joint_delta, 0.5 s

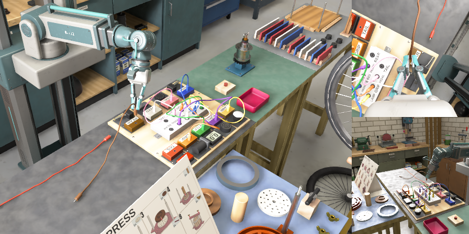R joints -11 98 11 10 -24 -89 71, 565 9 112, 21 -37 -91, -87 -49 0, 5. Torso joints 624. Camera 1369 -743 960, -49 60 -63, 75 66 5

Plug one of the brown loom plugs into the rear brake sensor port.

R486464497497474533518495
